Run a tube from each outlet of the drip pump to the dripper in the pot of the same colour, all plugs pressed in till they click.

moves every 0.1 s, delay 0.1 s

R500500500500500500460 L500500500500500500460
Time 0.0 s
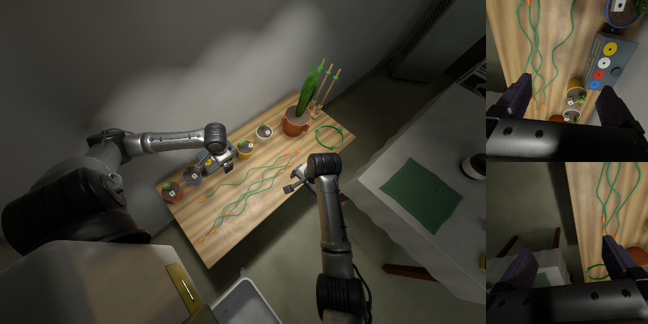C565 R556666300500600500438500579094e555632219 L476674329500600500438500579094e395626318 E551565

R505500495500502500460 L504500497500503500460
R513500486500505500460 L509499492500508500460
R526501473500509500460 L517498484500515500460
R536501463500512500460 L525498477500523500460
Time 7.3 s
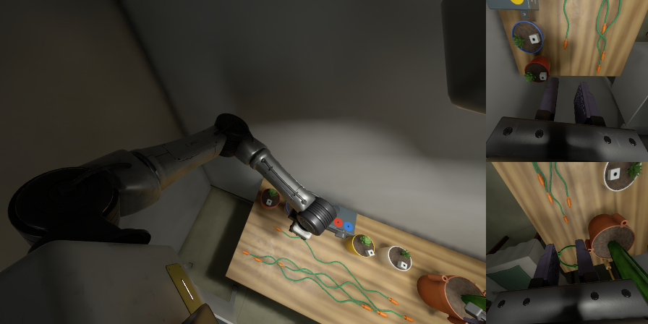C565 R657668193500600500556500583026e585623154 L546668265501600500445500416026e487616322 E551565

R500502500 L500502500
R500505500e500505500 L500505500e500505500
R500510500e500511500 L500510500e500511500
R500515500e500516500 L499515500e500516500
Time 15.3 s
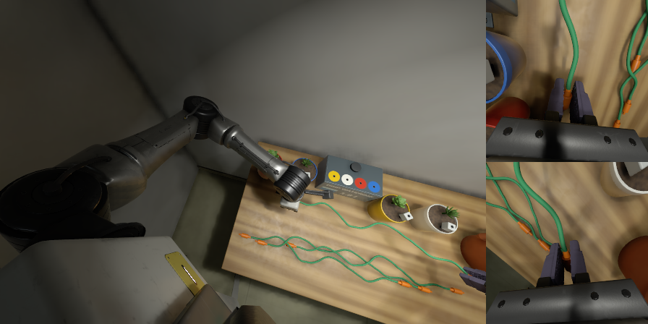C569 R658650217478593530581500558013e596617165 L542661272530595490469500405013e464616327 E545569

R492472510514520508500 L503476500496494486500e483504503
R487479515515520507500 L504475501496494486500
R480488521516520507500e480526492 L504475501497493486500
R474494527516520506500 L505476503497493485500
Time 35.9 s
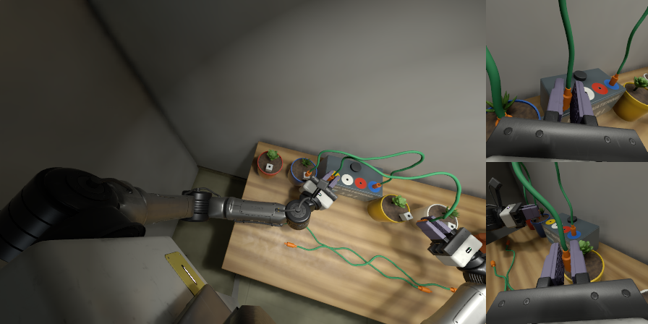C569 R630640256443506582582500557013e586630177 L574645292566503575575501434013e466655263 E545569

R502499511504502502500 L510500508501482498500e534487499
R501500509503501502500 L506499506501487499500e524489506
L502500503e513494505
L501500500500498500500
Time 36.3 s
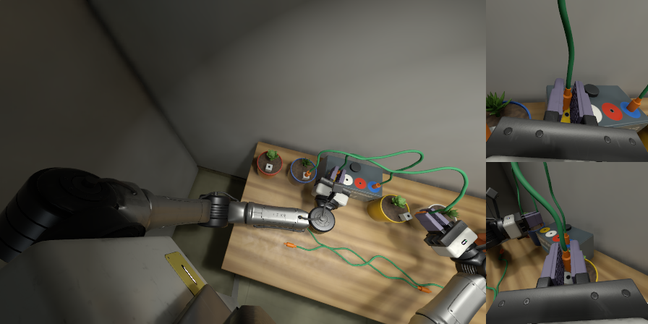C569 R631640261445500583583500555013e587629182 L578645295546500589589500454013e476650264 E545569

R500500499
hold
hold
hold
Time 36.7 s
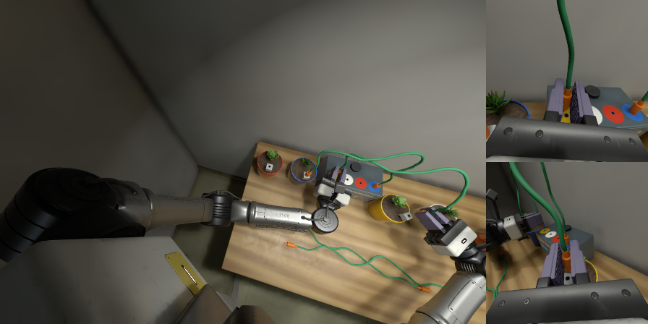C569 R631640261445500583583500555013e587629182 L578645295545500589589500455013e477650264 E545569

hold
R496501497 L504501498
R493503495 L508502497501500499500e508495505
R495506496 L506505497502500499500e507495509
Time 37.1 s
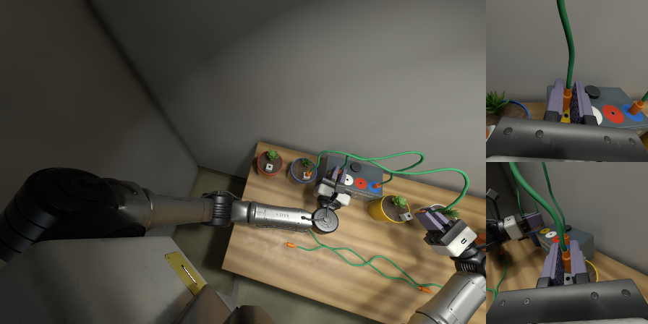C569 R630640260445500583583500555013e585631180 L580645295545500589589500455013e478649265 E545569

R499508498 L502508500e503497509
R500507500 L500507501
R500505501 L500506500
R500505500 L500506499
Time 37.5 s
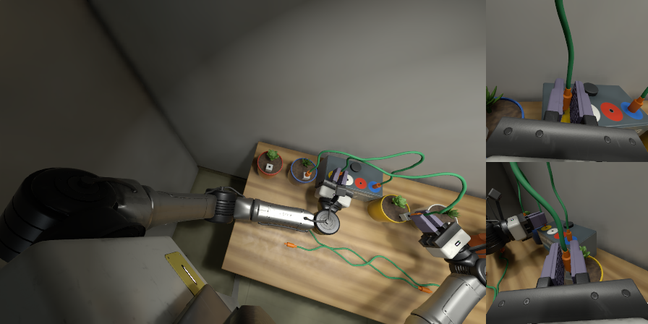C569 R629643259445500583583500555013e585631180 L581648294545498589589500455013e479648267 E545569

R499506499499500500500 L499506499
R499507499 L499506500
R498507499 L498508499499500501500
R498507499
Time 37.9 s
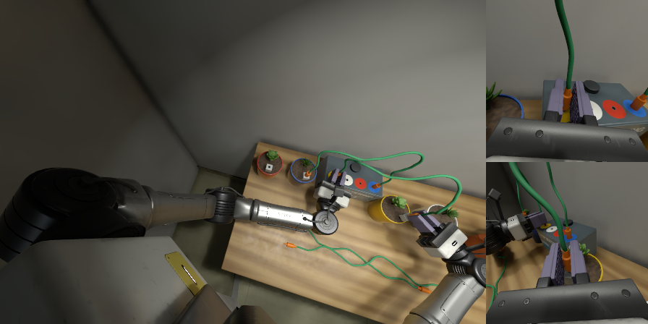C569 R629645259445500583583500555013e585631180 L580650294545497589589500455013e479649267 E545569

hold
hold
hold
R498509499498500500500 L498509499
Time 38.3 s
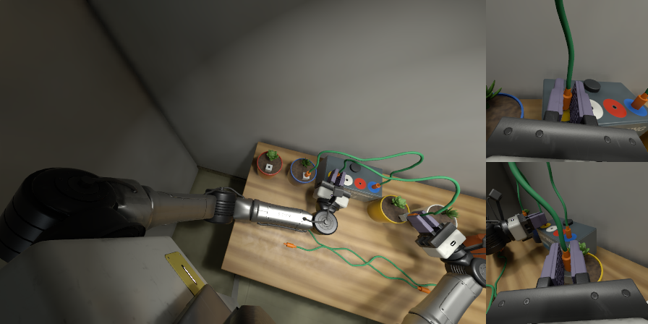C569 R629645259445499583583500555013e585631180 L580650294545498589589500455013e479649267 E545569

R497513498497500500500 L497513500499500502500
R497516498496501500500 L496517500498500503500
R496520497496501500500 L495521501497499503500
R495522497 L495523501
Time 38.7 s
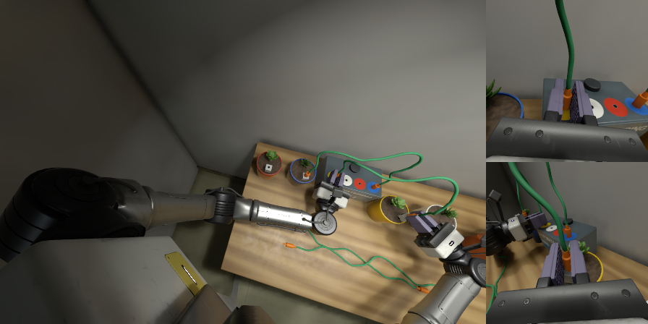C569 R629647259445500583583501555013e584631180 L580652294545498589590501455013e478649266 E545569

R495520496495500499500 L494521501497500503500
R495521497 L494521501496500504500
hold
R496517497496501500500 L495516501497500503500
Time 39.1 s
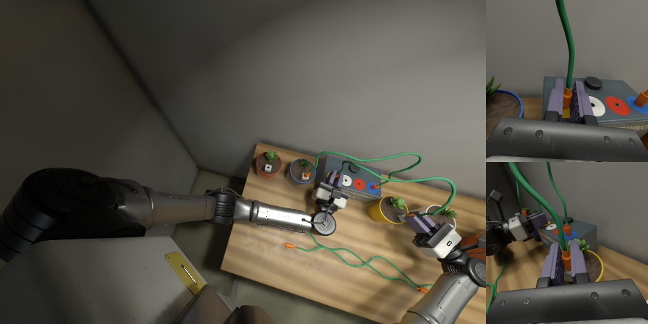C569 R629647259444500583583501556013e584631181 L580652294544497590590501456013e478649266 E545569

R497512498497501499515 L497512500497501502515
R498507498498501499500 L498507500498501501500
R499503499499501499500 L499502500499501500500
R499501500 L500498500
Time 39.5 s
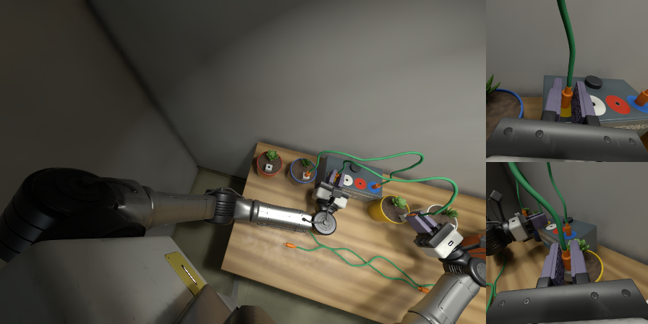C569 R629647259445500583583501555018e585631181 L580652294545498589589500455027e479649266 E545569

R500497500500501499500 L500497500500500500500
R501497501 L501497500
hold
hold
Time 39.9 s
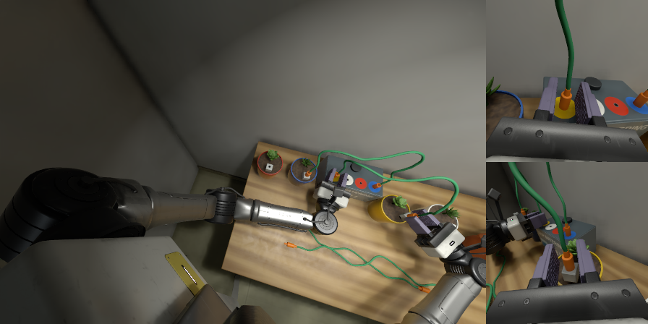C569 R629647259445500584584500555028e585631181 L581651295545498589589500455028e479648267 E545569

hold
hold
hold
R505495492 L496495491
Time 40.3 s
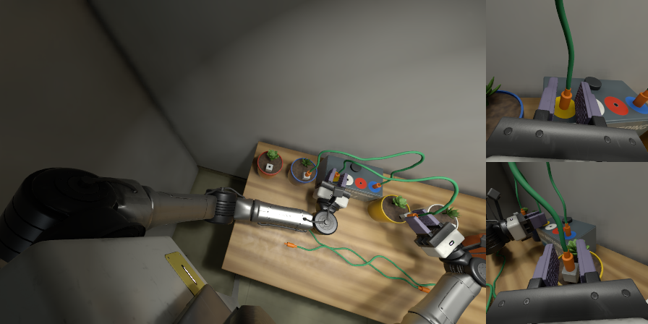C569 R629647259445500584584500555028e585631181 L581651294545498589589500455028e479648266 E545569

R511488482 L491489481500501500500
R518479471496499497500 L486484469500506500500
R522473466491497494500 L485482464499511500500
R520480471485495489500 L487489469498518501500
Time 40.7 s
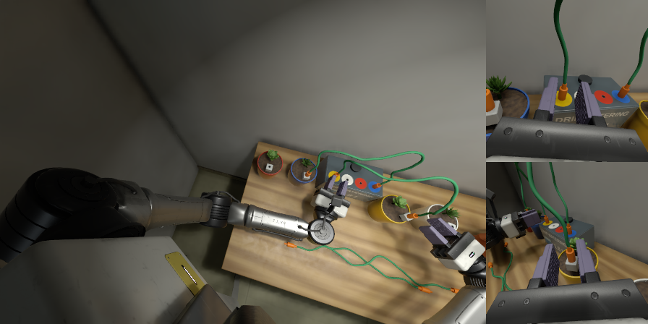C569 R636638248444508582583500556028e589626174 L575645283552498585585500448028e472652264 E545569

R515492478481494486500 L491497477498524502500
R513498481480493484500 L491501480497527503500e467506527
R514500479480492483500 L490501478496527504500
R517501476480492483500 L489502474496527506500
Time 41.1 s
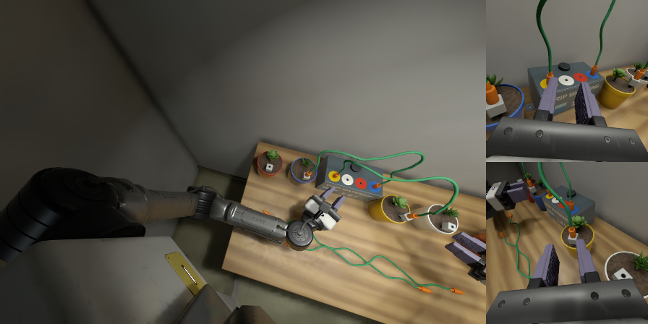C569 R642636238442544569576499565028e597616168 L571644273580505560560500420028e458655273 E545569

R519502474480492483500 L488502472496526508500
R519503474481492482500 L486502472496525510500
R519503473483492481500 L486503472496525511500
R521503472484491481500 L485504471496524514500
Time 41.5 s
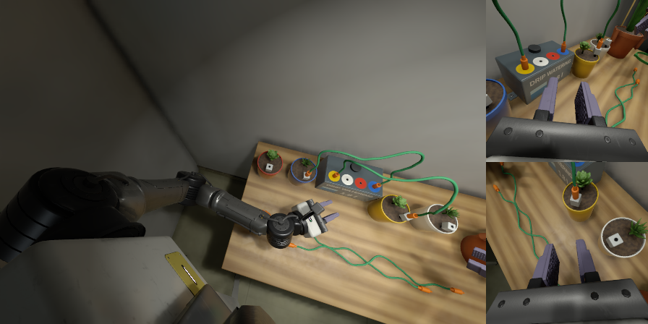C569 R651637227451575545568500573028e602607165 L565645260595520525525500403028e450653286 E545569

R522504471485490482497 L483504470497522517497
R522508471486491483500 L482507470498520519500
R522514471488491483500 L482512471500518521500
R522521471489491484497 L481517471501516523500
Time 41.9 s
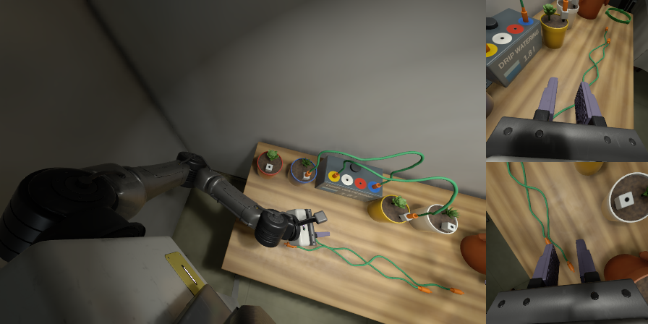C569 R660641214469593522557500582028e604601162 L557648247589546496495500400026e454646299 E545569

R521524473491491485500e502497492 L480519473502514524500
R519525476493491487500 L482519477504511525500
R516525480494491488500 L485519481505508527500
R512525486495491490500 L488519487506506527500
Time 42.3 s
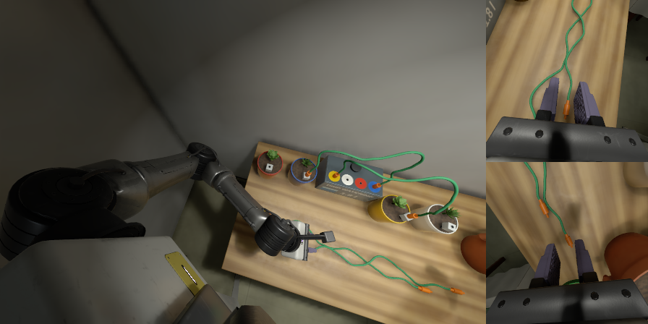C569 R668652204486599507545500590025e604601160 L549656237564575485478500402025e465641302 E545569

R508523491496492491500 L491518493506505527500
R504522495497492493500 L493517497507503527500e530493488
R502521498498492494500 L494514499507501527500e528494485
R502520499499493496500 L495512500507500526500e529490488
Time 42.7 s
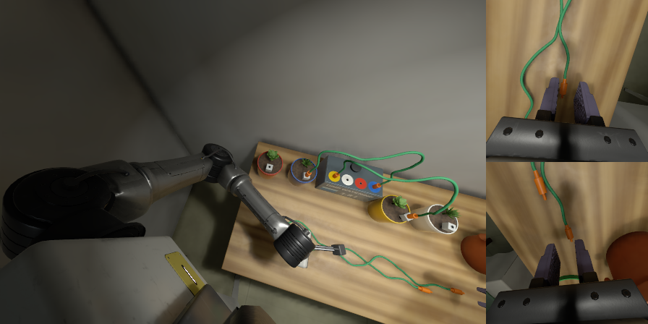C569 R671661201496600501533500594025e603604159 L545664235529595492473500404025e478638297 E545569

R501517500499494497500 L495511501506499524500e531483495
R500513501499496498500 L497508502505498518500e527481500
R500509501500497499500 L498505502504498512500e520483502
Le510490501
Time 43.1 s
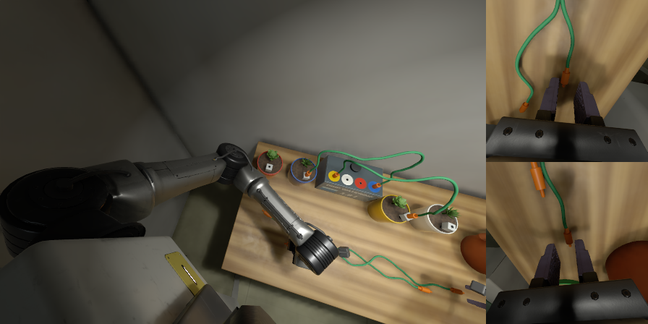C569 R671667201500600500526500596025e602606160 L543667235502600500475500403025e489630296 E545569

L500501500500500502500
hold
hold
R500506500 L500506500
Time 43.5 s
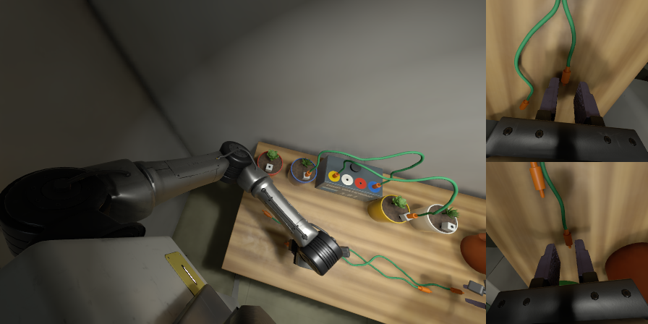C569 R671668201500600500526500597025e602607160 L543668235500600500475500403025e490630296 E545569

R500513499 L499513500
R500522499 L499522500
R501528500 L499528500
R500526501 L500526500
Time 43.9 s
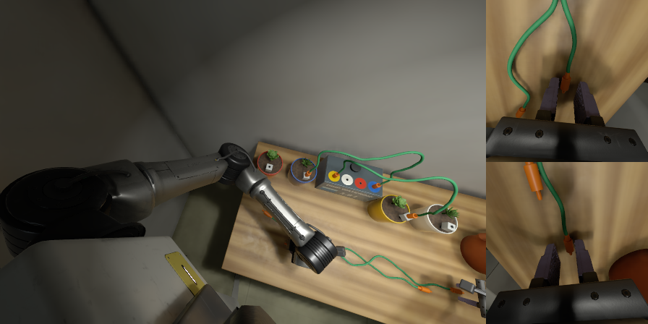C569 R671676201499600500526500597025e601609165 L543676235500600500475500403025e488632295 E545569

R500520501 L500520500
R501514499 L500514500
R501509499 L500509500
R500505500
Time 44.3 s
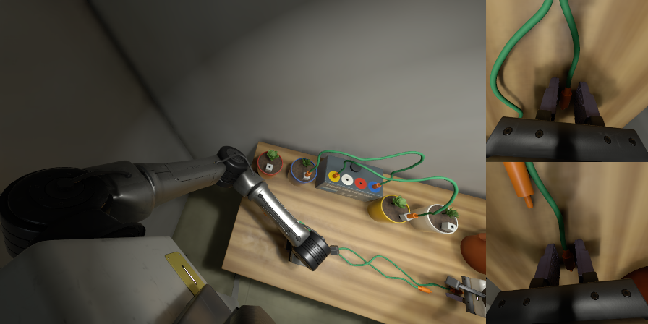C569 R671683200499600500526500597025e600611170 L543683235500600500475500403025e486634294 E545569

L500502500
hold
R500502501500500500475 L500502500500500500475
hold
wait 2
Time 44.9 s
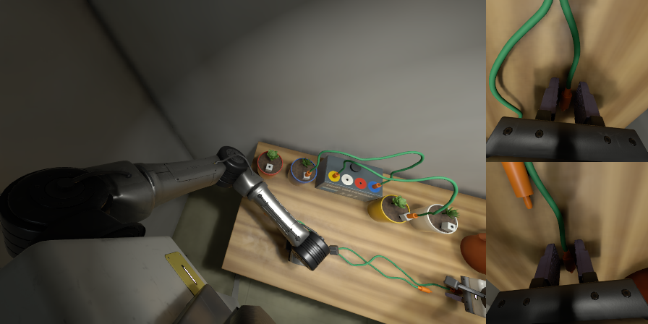C569 R671683201500600500526500597024e600611170 L543683235500600500475500403024e486634294 E545569

hold
R499502500 L500502500
hold
hold
R499491500 L500496500
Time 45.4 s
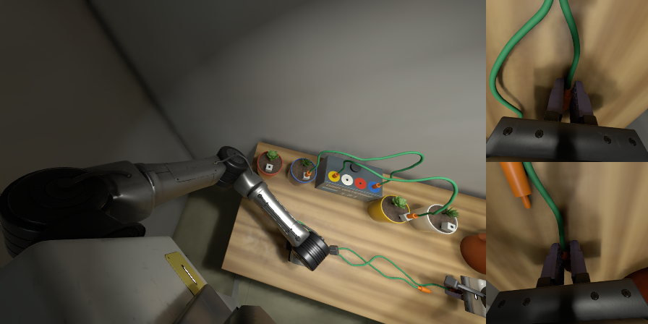C569 R671683201500600500526500597013e600611170 L543683235500600500475500403013e486634294 E545569

R499477500 L500489500500499499500
R500459499 L502479500499497496500
R501447499 L503472500498495491500
R500442500501503502500e508478478 L503469500497492485500e490501510
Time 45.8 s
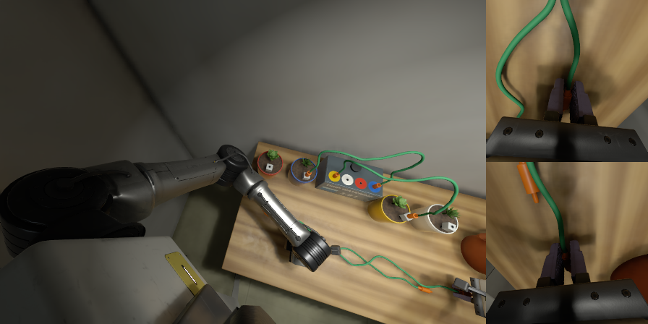C569 R671671201500600500526500597013e602607160 L544676235504600499478500402013e486632297 E545569

R498442501502506506500 L503470500497489481500e486505509
R497450501503512511500 L503474500498489482500
R497459502505517514500 L504478500499491485500
R498465503508519516500 L505481502499492487500
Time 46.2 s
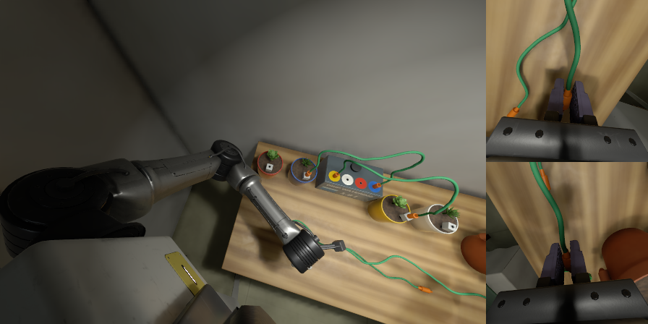C569 R670648201489599504539500592013e605598158 L545664235530595498493500400013e481634300 E545569

R498470503509519516500 L506482503500492487500
R497479504510519515500 L507481504500492487500
R497487506511519514500 L509481507501492487500
R497493510512519514500 L512482510501492487500
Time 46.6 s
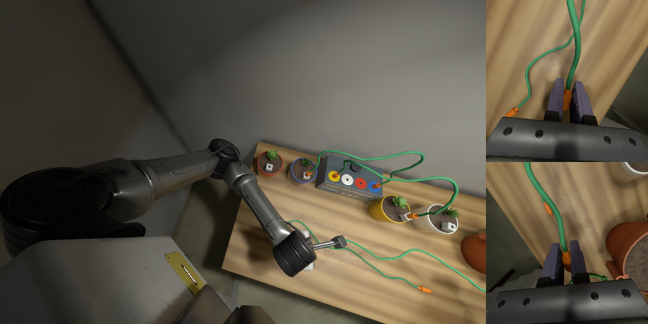C569 R669636202471593524563500577013e607595162 L548656236548588502505500400013e480634301 E545569

R497496514513519513500 L515484512502492487500
R497498517514518512500 L518487515502491487500
R497499519515518511500 L520492516503490486500
R496499522516518509500 L521496518503490486500e496503498
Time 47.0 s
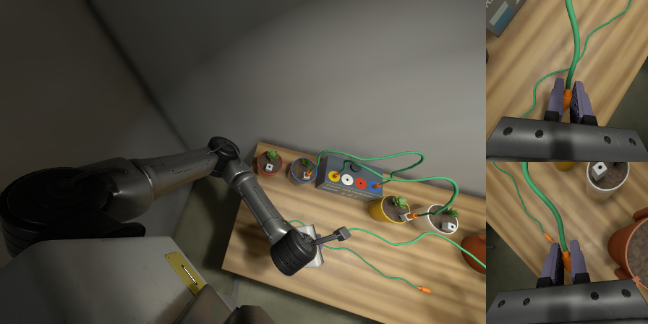C569 R668634209465579551582500557013e605598162 L555649242563577512518500402013e480633302 E545569

R496498524516518508500 L522497519504490486500
R496497526518518508500 L523498521505489485500
R497497528519517507500 L525498522505488484500
R497497530520516506500e484528494 L527497524506487484500
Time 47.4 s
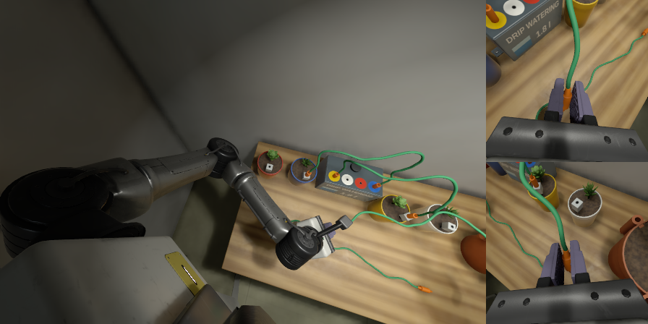C569 R667634220474559577595500532013e600609159 L565648251575560527534500406013e480634301 E545569

R496498531520516505500e483529497 L529497526508486484500
R495501534521514504500e481531505 L531497529509485483500
R495505536521512503500 L533496531510483483500
R496509538519509502500 L534496533512482484500
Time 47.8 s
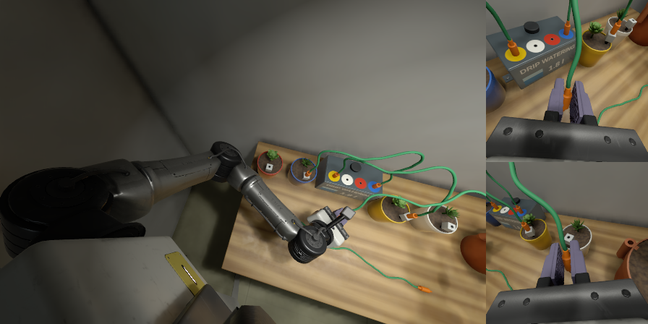C569 R665633234490531595599500511013e593622161 L578647263579536550553500415013e484634296 E545569

R497511536517507501500 L534496533513482485500
R498512530515503500500 L533496532512483487500
R498512522512500500500 L530496529511484489500
R499508515508498500500 L523497522508488493500
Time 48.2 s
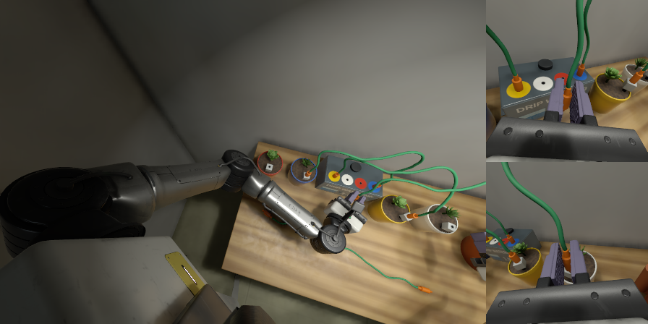C569 R664638248497506600600500503013e589627174 L592645276568509573573500432013e495631286 E545569

R499505509505497500500 L515499514505492496500
R499502505 L507500507503496498500
hold
hold
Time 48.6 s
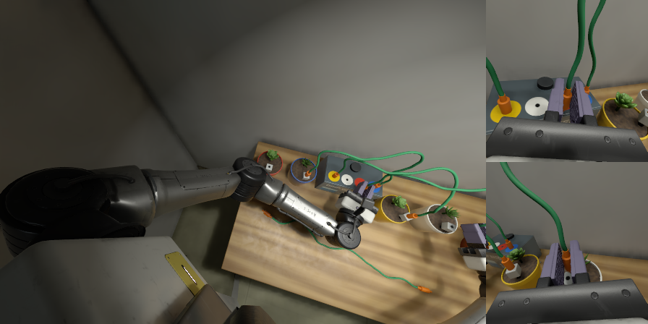C569 R663640251494500600600499506013e590625179 L598645282560499580580500440013e499629282 E545569

hold
hold
hold
R498501500 L494500504
R497501500 L488500510
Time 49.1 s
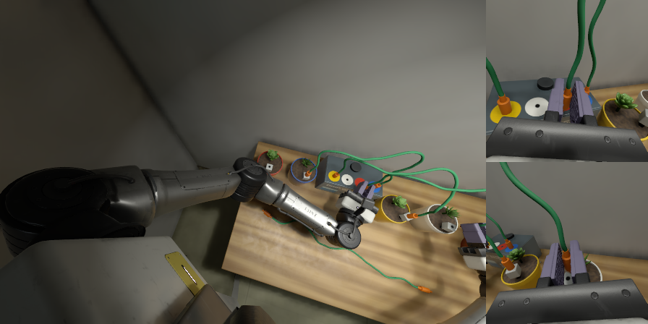C569 R663640251494500600600499506013e590625178 L598645282560500580580500440013e499629283 E545569

R495502500 L484502519
R495502500 L484503524501499499500
R497505499 L491506518
R499508499 L499508508
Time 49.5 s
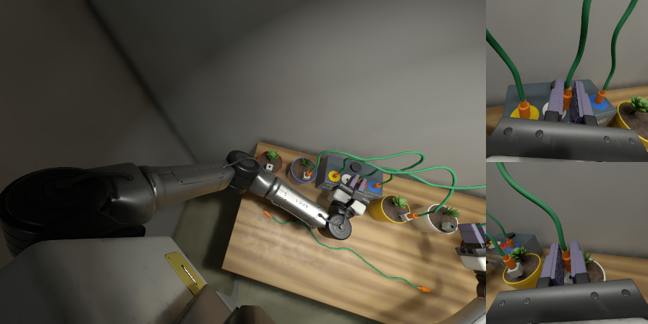C569 R662641251494500600600500506013e589627177 L592646290560499580580500440013e493631290 E545569

R500507499 L502507502
R501505500 L501505500
R500505500 L499505500
R499506500500500501500 L499506500
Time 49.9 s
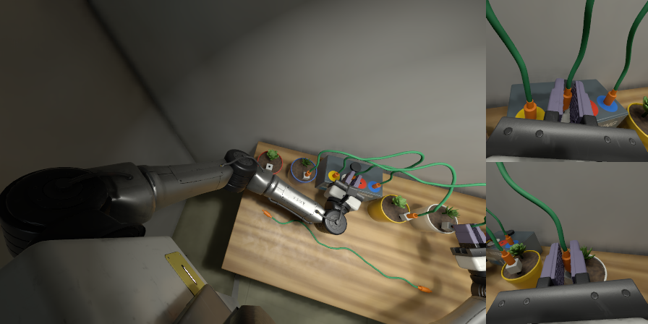C569 R661644251494500600600499506013e589627178 L592649291559499580580500441013e493631289 E545569

R499507499499500501500 L499507500
R498508499 L498507500
R498508499 L498506500
L498505500499500501500
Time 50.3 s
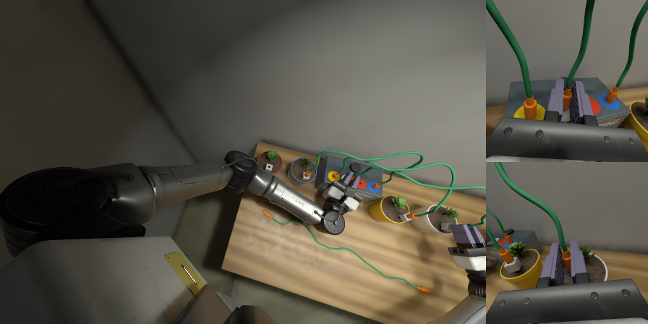C569 R661645251494500600600500506013e589627179 L592650291560498580580500440013e493632289 E545569

hold
hold
R498511499498500501500 L497508500499500502500
R497515498497500501500 L496512501
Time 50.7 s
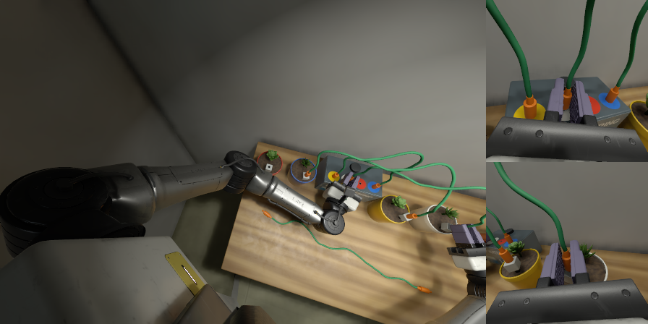C569 R661646251494500600600501506013e589627179 L592650291560498580580500440013e492632289 E545569

R496519498496500501500 L496515501498500502500
R495523498495501501500 L495518501498499503500
R494525497 L495518501
R494525497495501501500 L494518501498500503500
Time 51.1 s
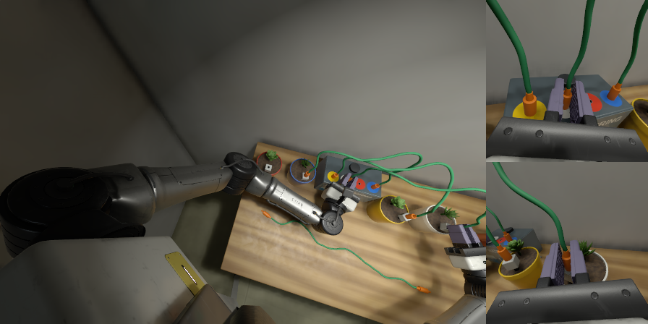C569 R661647251494500600600501506013e588627179 L591652291559498580580501441013e492632288 E545569

L494519502497500504500
L494519502497500504500
R495519497495501501500 L495515501497500503500e501500501
R496514498496501500515 L496511501498500502515
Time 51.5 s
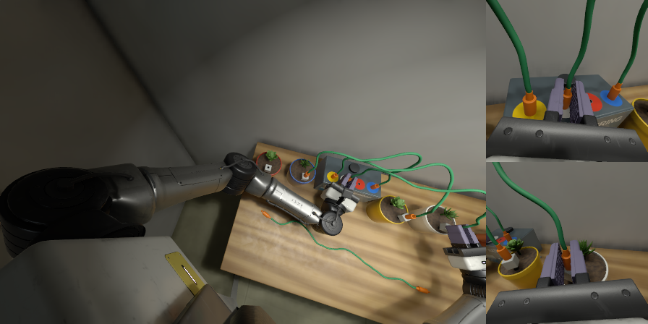C569 R661648251494500600600501506013e588627179 L591652291560498580580501440013e492632288 E545569

R497508499498501500500 L498507500498500501500
R499503499499501500500 L499503500499500501500
R499501500499500499500 L500498500
R500499500 L499497501500500500500
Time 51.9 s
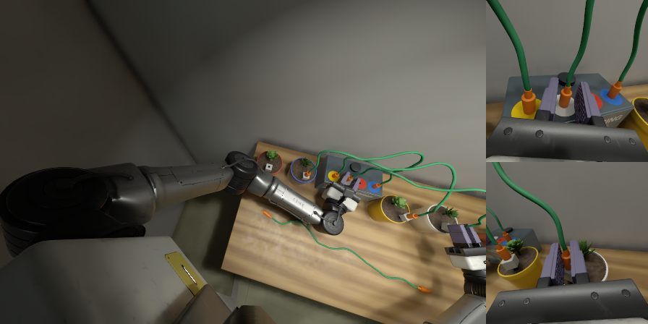C569 R661648251494500600600500506021e589626180 L592652291560499580580501440028e493631288 E545569

hold
R501498500
hold
hold
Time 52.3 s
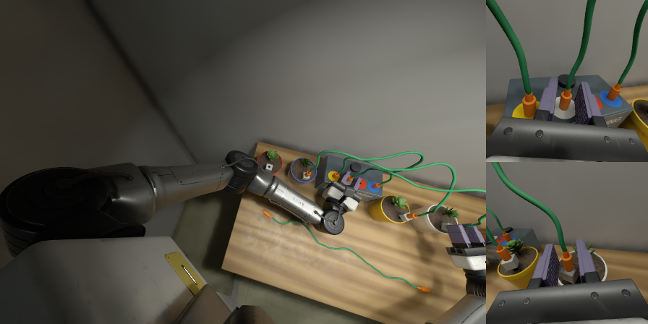C569 R661647251494500600600500506028e589626180 L592652291560499580580500440028e493631289 E545569

hold
hold
R501495491 L495495493
R501490481 L488490484500501500500
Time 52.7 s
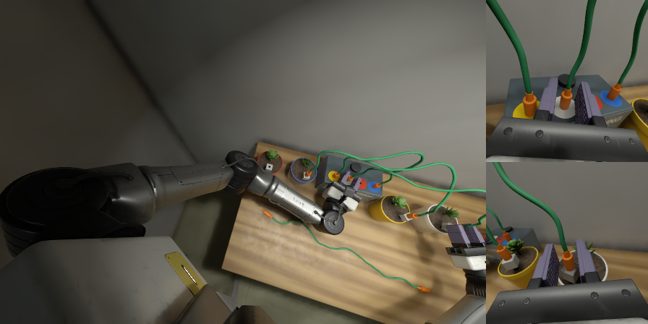C569 R662646250494500600600500506028e589627178 L591651290560498580580501440028e493631289 E545569

R500485467497498500500 L480485474497503501500
R499482460493495500500 L474483468495507504500
R496488467488491498500 L473489475491512508500
R491498479485488497500 L474498486489516511500
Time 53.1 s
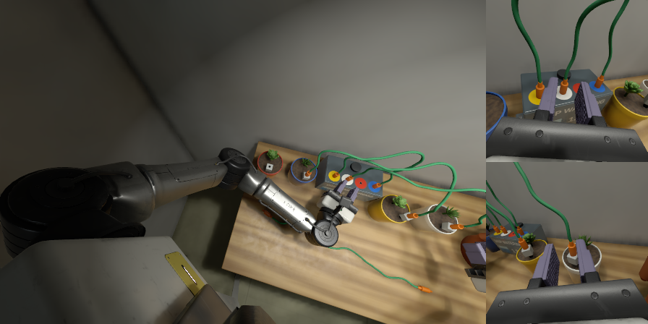C569 R661640235487511599599500513028e589627166 L581645279568509573573500432028e485634295 E545569

R488503486484486497500 L473503492488518513500e470498532
R488504484483486496500 L471504491488518514500
R489503481483486494500 L470504488489519515500
R489504480483486494500 L470504487491519515500
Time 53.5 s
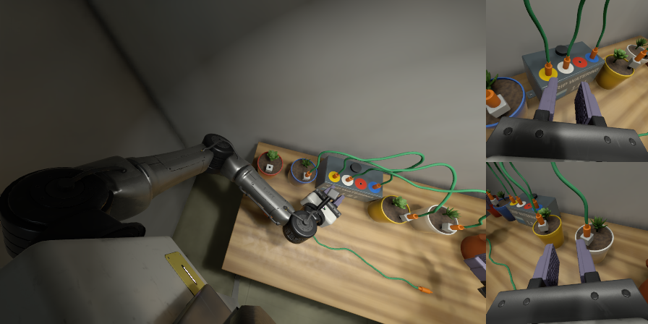C569 R656641228469536588594499533028e593621159 L568646274580535549552500415028e473633308 E545569

R489504482483486493500 L469504489492519516500
R489503482484486492500 L468504490493519517500
R490503481485486491500 L468504489494518517500
R490505480485486491497 L467504488495518518497
